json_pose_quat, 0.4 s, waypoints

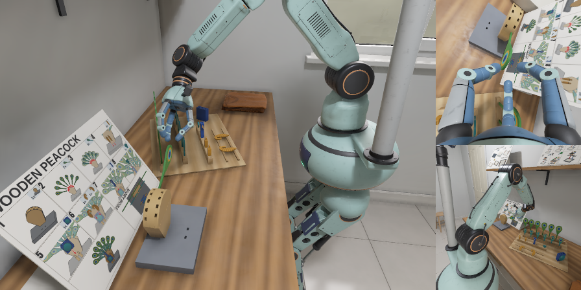R 520 234 200, 9 71 -70, 100 -7 6, 33, tips 0 -24 147, 22 12 147, -22 12 147. Base. Camera 315 909 595, 8 -85 -52, -99 -10 2
{"arm": {"position": [0.520, 0.234, 0.200], "rotation": [0.243, -0.665, -0.638, -0.303], "gripper": 0.033, "thumb": [0.000, -0.024, 0.147], "index": [0.022, 0.012, 0.147], "middle": [-0.022, 0.012, 0.147]}, "base": [0.000, 0.000, 0.000]}

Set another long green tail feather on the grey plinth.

{"arm": {"position": [0.554, 0.151, 0.245], "rotation": [0.163, -0.662, -0.694, -0.232], "gripper": 0.032, "index": [0.021, 0.012, 0.147], "middle": [-0.021, 0.012, 0.146]}}
